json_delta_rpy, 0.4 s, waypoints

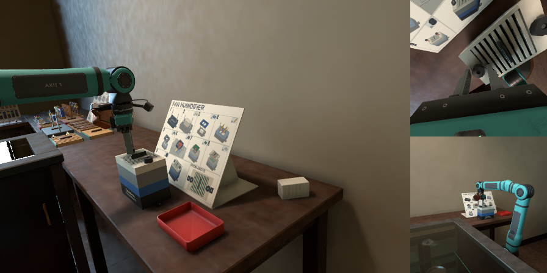R 478 102 150, 0 0 -100, -35 -94 0, 37. Camera 250 -765 407, 50 82 -27, 84 -54 -10

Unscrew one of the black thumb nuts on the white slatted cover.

{"arm": {"position": {"x": 0.0, "y": 0.4, "z": 0.0}, "rotation": {"roll": -0.1, "pitch": -0.1, "yaw": -56.8}, "grip": 0.31}}
